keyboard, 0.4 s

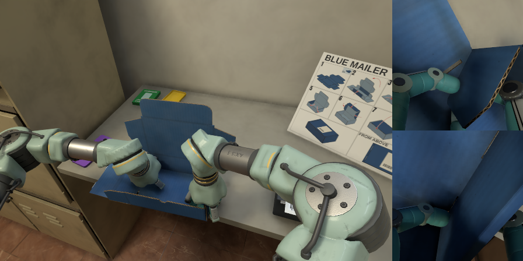R 12 606 370, 6 100 -1, 96 -6 -26, 4, tips 0 -18 132, 8 3 133, -2 2 134. L -165 610 500, 6 89 45, 23 -45 86, 2, tips 0 6 132, 15 2 130, -5 -1 132. Base. Camera 615, -3 64 77, 100 5 0

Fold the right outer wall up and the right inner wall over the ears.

R> a1 r13 e1 z3 thumb 0 -7 2 index 13 6 8 middle -12 9 9 L> z12
